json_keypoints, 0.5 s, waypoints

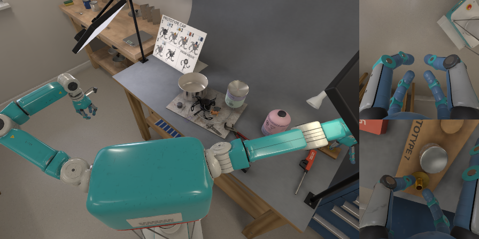R 118 -869 896, 2 -1 -100, 29 -96 1, 19, tips 0 -17 123, 92 0 112, 0 16 123, -93 0 111. L 417 331 995, 0 0 -100, 0 -100 0, 25, tips 0 19 123, 19 0 123, 0 -19 123, -19 0 123. Base. Camera -258 -107 1737, 61 -3 -79, -11 -99 -5
{"right": {"points": [116.3, -868.0, 1015.9, 112.7, -850.3, 895.7, 124.1, -888.1, 896.2], "thumb": [0.0, -16.7, 123.1], "index": [92.1, 0.0, 112.1], "middle": [0.0, 16.1, 123.3], "ring": [-93.0, 0.0, 111.4]}, "left": {"points": [417.5, 330.6, 1115.4, 417.4, 307.8, 995.5, 417.3, 353.3, 995.4], "thumb": [0.0, 19.4, 123.4], "index": [19.4, 0.0, 122.8], "middle": [0.0, -19.5, 122.8], "ring": [-19.4, 0.0, 122.8]}, "base": [0.0, 0.0, 0.000]}

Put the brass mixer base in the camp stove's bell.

{"right": {"points": [116.9, -868.8, 1006.7, 113.3, -851.1, 886.4, 124.7, -888.9, 887.0], "thumb": [0.0, -16.6, 122.3], "index": [96.0, 0.0, 108.2], "middle": [0.0, 15.8, 123.0], "ring": [-96.2, 0.0, 108.4]}, "left": {"points": [417.7, 330.5, 1115.3, 417.6, 307.6, 995.3, 417.5, 353.4, 995.3], "thumb": [0.0, 19.5, 123.4], "index": [19.7, 0.0, 122.9], "middle": [0.0, -19.8, 122.9], "ring": [-19.7, 0.0, 122.9]}, "base": [-0.1, 0.0, 0.000]}
